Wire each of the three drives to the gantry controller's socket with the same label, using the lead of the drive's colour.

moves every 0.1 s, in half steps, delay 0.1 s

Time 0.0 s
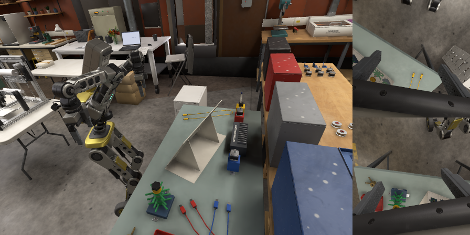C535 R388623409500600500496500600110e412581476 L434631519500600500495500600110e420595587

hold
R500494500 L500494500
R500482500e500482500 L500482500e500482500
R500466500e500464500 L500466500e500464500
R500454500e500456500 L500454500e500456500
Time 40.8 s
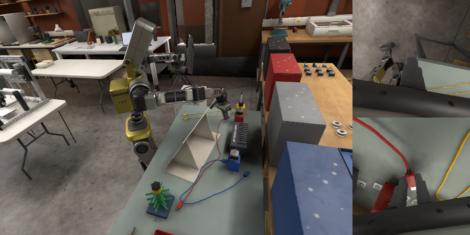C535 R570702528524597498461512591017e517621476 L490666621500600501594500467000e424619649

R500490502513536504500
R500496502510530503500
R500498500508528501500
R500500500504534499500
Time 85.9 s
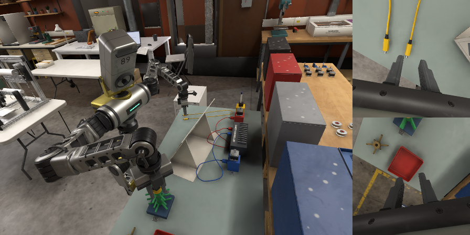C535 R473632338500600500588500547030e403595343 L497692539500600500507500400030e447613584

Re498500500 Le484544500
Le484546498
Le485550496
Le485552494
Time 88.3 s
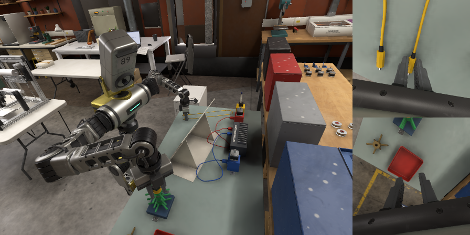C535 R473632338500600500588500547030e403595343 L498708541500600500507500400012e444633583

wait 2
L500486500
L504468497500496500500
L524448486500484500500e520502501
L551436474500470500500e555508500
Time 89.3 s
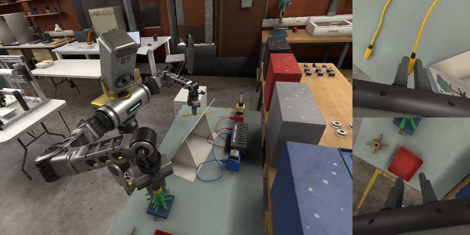C535 R473632338500600500588500547030e403595343 L517691531499600500543500410012e462632582

L601490447500442500500
L601494445500442498500
L595496446500444498500
L587496445502448498500
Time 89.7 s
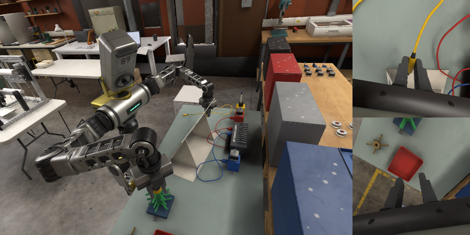C535 R473632338500600500588500547030e403595343 L539689520499600500578501437012e488620573

L580494440504448497500
L569492435503448495500
L554490429507448495500
L538490426512450496500
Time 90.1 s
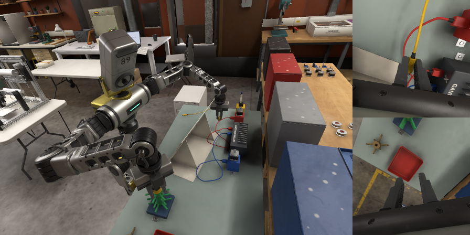C535 R473632338500600500588500547030e403595343 L555688506500600503596500472012e506614557

L522492418514448498500
L512496413514446500500
L498502419512448500500
L488512429508452501500
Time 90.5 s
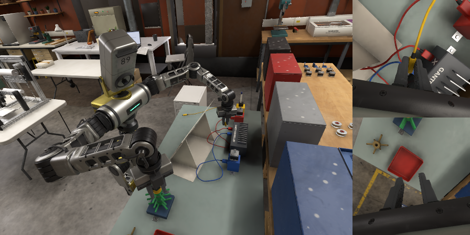C535 R473632338500600500588500547030e403595343 L560687488498599513599501512012e517611538

L483514438504452499500
L480514444502452500500
L478512449498452498500e507502467
L479512453495452497500e504498475
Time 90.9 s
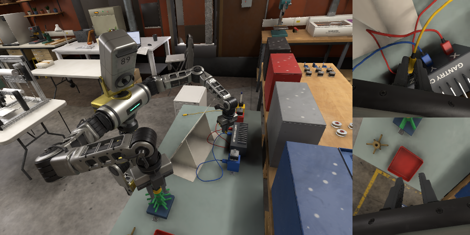C535 R473632338500600500588500547030e403595343 L556690474493599514589500546012e522612524

L479512455493452495500
L479516457493452495500
L482520458491450493500
L484524460491450491500
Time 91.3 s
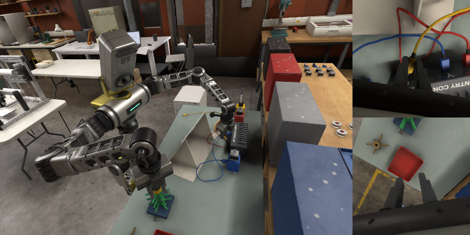C535 R473632338500600500588500547030e403595343 L551693464493599507566500575012e522613520

L489526463493454491500
L493526467495458491500e503504479
L494522475497470492500
L498514484497482494500
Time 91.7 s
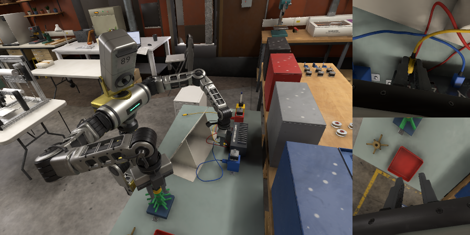C535 R473632338500600500588500547030e403595343 L549699457498600501538500593012e523615517

L499508494500490498500
hold
hold
hold
L507502505
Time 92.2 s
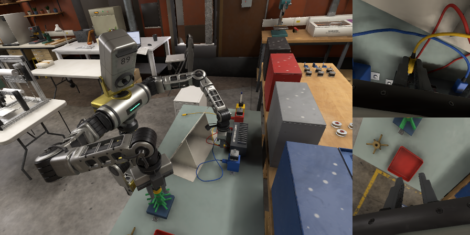C535 R473632338500600500588500547030e403595343 L549700455500600500532500595012e523615516

L515502508
L517502506500498500500
L516500500
L516500496
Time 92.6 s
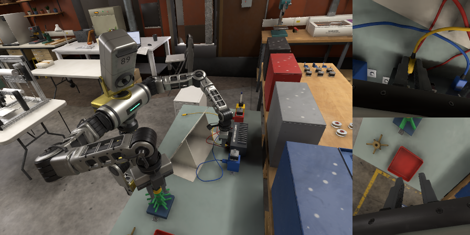C535 R473632338500600500588500547030e403595343 L552701456500600500531500595012e523616516

L514500496
L510500497
L510500497
L512500496
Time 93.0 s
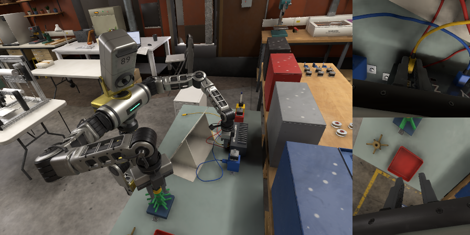C535 R473632338500600500588500547030e403595343 L554700456500600501531500595012e523617514

L514500496
L516502496498500498500
L520502495497500496500
L521502495497500494500
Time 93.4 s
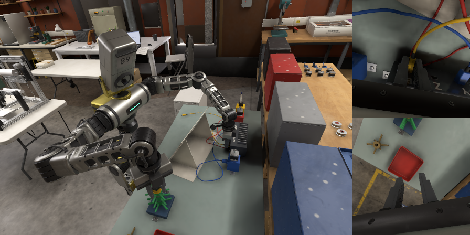C535 R473632339501600500588500547030e403595343 L556700455499600500531500595012e523618513

L520502495
L521502493497498492500
L523502493
hold
